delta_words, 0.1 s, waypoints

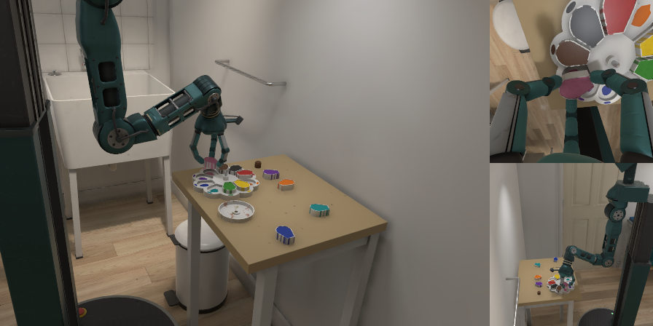R -76 484 1105, 0 100 1, -15 1 -99, 42, tips 0 -24 152, 33 19 152, -22 13 153. Base. Camera 1344, 3 41 91, 100 -7 0

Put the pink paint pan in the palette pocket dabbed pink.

R right 1 down 6 near 1 tipaway 0 close 15t500510496i491495498m517490492 B500500499
